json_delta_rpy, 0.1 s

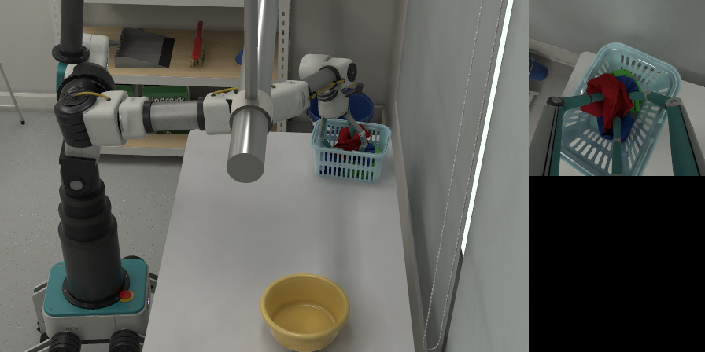R 742 69 83, 38 15 -91, -25 -93 -26, 54, tips 0 -33 199, 29 17 199, -29 17 199. Base. Camera 383 -1881 1475, 5 79 -61, 100 -6 0

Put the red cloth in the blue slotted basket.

{"arm": {"position": {"x": 0.2, "y": 0.2, "z": 0.8}, "grip": 0.26, "thumb": {"thumb_x": 0.0, "thumb_y": 2.8, "thumb_z": -1.0}, "index": {"index_x": -6.2, "index_y": -3.3, "index_z": -0.6}, "middle": {"middle_x": 5.7, "middle_y": -3.2, "middle_z": -1.2}}}
